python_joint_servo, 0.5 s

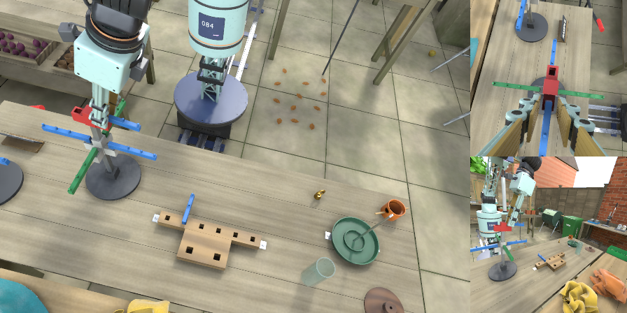R joints -3 47 65 -20 70 102, 987 -53 1134, -1 -32 -95, -100 2 0, 31. Torso joints 159. Base. Camera 1386 271 1679, -56 -1 -83, -20 97 12
arm.servo_j([-0.058, 0.828, 1.139, -0.349, 1.221, 1.772])
arm.gripper.move(0.031)
torso.move(0.159)
base.move(0.000, 0.000, 0.000)

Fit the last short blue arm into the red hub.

arm.servo_j([-0.088, 0.808, 1.092, -0.343, 1.277, 1.729])
